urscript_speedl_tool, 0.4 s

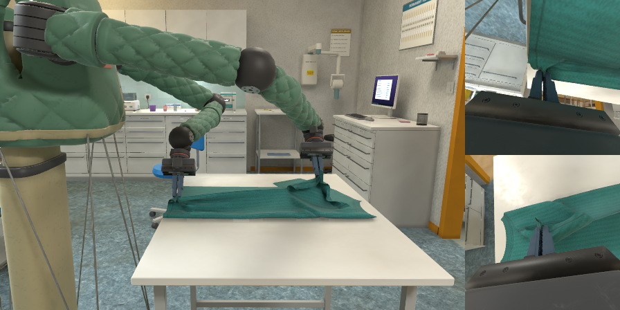R 304 310 1188, 0 72 -69, -100 0 1, 3. L -183 359 1107, 0 80 -61, 100 0 0, 5. Base. Camera 1228, 0 20 98, 100 0 0

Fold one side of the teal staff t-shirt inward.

speedl(in_tool([-0.114, -0.001, 0.020, 0.01, 0.29, 0.00]), a=5) # right
rq_move(255) # right
speedl(in_tool([0.050, 0.000, 0.013, 0.00, -0.25, 0.00]), a=5) # left
rq_move(241) # left
set_base([0.000, 0.000, 0.000])
